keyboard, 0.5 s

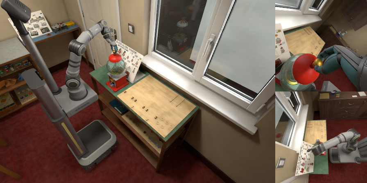R -195 735 1138, -1 100 2, 67 2 -74, 21, tips 12 23 104, 20 57 105, 6 57 105. Base. Camera 1920, 0 74 68, 100 0 0

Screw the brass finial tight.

> f1 e2 x15 thumb 1 0 1
